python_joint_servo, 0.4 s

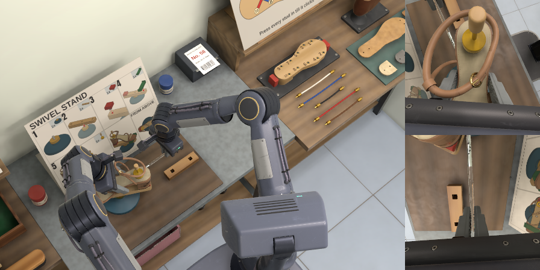R joints 10 54 21 86 -48 54 -59, 539 -167 902, 1 0 -100, 100 9 1, 5. L joints -12 60 -5 74 16 59 65, 526 10 927, -22 -45 -86, -90 44 0, 51. Torso joints 588. Base. Camera -161 325 2590, 35 -32 -88, -62 -78 4
right.servo_j([0.175, 0.940, 0.363, 1.504, -0.838, 0.934, -1.030])
right.gripper.move(0.005)
left.servo_j([-0.203, 1.051, -0.088, 1.288, 0.281, 1.022, 1.137])
left.gripper.move(0.051)
torso.move(0.588)
base.move(0.000, 0.000, 0.000)

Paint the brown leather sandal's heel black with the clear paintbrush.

right.servo_j([0.198, 0.895, 0.343, 1.578, -0.833, 0.902, -0.977])
right.gripper.move(0.000)
left.servo_j([-0.203, 1.051, -0.091, 1.288, 0.283, 1.018, 1.143])
left.gripper.move(0.032)
